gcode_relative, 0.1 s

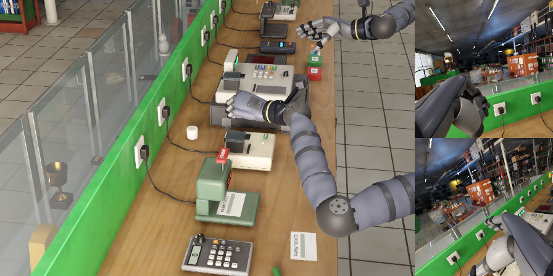R 465 -272 530, 82 31 -48, 45 -87 20, 96, tips 15 -12 123, 21 106 124, 4 106 125, -13 107 122, -28 104 102. L 651 -34 395, 49 -58 -66, -82 -3 -58, 0, tips 22 -44 81, 17 -47 124, 6 -43 74, -10 -40 66, -22 -38 60. Camera 452 1442 1143, 16 -86 -49, -98 -18 -1

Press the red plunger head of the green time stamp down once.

T2 G91 G1 X5.5 Y-5.2 Z-15.1 A3.8 B-1.0 C-1.2 S0.0
